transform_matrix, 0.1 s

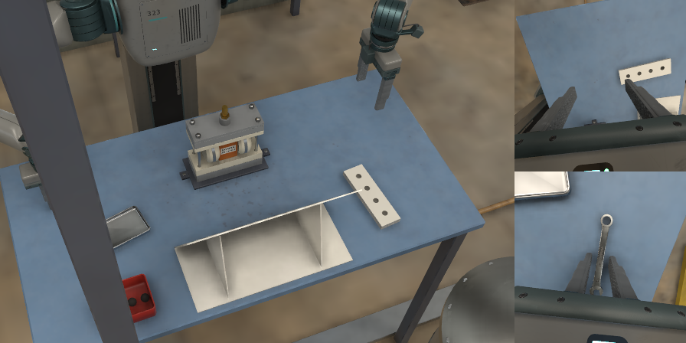R 421 -440 893, 0 0 -100, -3 -100 0, 34. L 538 398 1120, 0 0 -100, 100 -3 0, 98. Base. Camera 1532 -394 2420, -53 26 -81, 39 92 3
right matrix: 0.999 -0.034 -0.004 0.421 -0.034 -0.999 -0.002 -0.440 -0.004 0.002 -1.000 0.893; gripper: 0.034
left matrix: 0.034 0.999 -0.003 0.538 0.999 -0.034 -0.002 0.398 -0.002 -0.002 -1.000 1.120; gripper: 0.098
base: 0.000 0.000 0.000

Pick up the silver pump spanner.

right matrix: 0.999 -0.034 -0.004 0.421 -0.034 -0.999 -0.001 -0.440 -0.004 0.002 -1.000 0.893; gripper: 0.000
left matrix: 0.034 0.999 -0.003 0.538 0.999 -0.034 -0.003 0.397 -0.003 -0.003 -1.000 1.120
